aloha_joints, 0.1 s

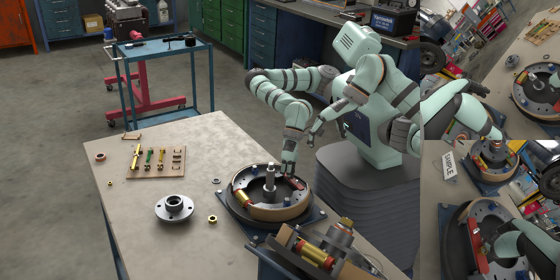R joints 111 30 -74 106 89 -82 86, 461 130 81, 0 0 -100, 73 69 0, 0, tips 28 51 96, 18 46 102, 6 37 62. L joints 114 97 -49 118 140 -119 93, 446 283 298, 0 0 -100, -100 0 0, 81, tips 13 10 103, 18 -89 104, 3 -90 105. Torso joints 138. Base. Camera 982 1011 814, -25 -82 -51, -95 30 -3
[1.993, 1.689, -0.850, 2.066, 2.439, -2.085, 1.616, 1.00, 0.013, 0.010, 0.103, 0.018, -0.089, 0.104, 0.003, -0.090, 0.105, 1.942, 0.529, -1.290, 1.855, 1.552, -1.426, 1.510, 0.00, 0.028, 0.051, 0.096, 0.018, 0.046, 0.102, 0.006, 0.037, 0.062, 0.138, 0.000, 0.000, 0.000]

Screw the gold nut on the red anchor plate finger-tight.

[2.000, 1.686, -0.852, 2.071, 2.444, -2.092, 1.627, 1.00, 0.013, 0.010, 0.103, 0.018, -0.089, 0.104, 0.003, -0.090, 0.105, 2.006, 0.517, -1.341, 1.875, 1.571, -1.519, 1.765, 0.00, 0.020, 0.059, 0.091, 0.017, 0.031, 0.094, 0.005, 0.037, 0.062, 0.138, 0.000, 0.000, 0.000]
